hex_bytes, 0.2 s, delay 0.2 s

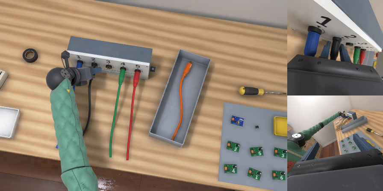R 812 942 121, -98 11 18, 21 30 93, 110. L -171 1208 540, 51 70 50, 85 -52 -13, 30. Camera 1280, 2 94 34, 100 -2 0

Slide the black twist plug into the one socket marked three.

80080480280080080000080E7F180494481A8CFBA6
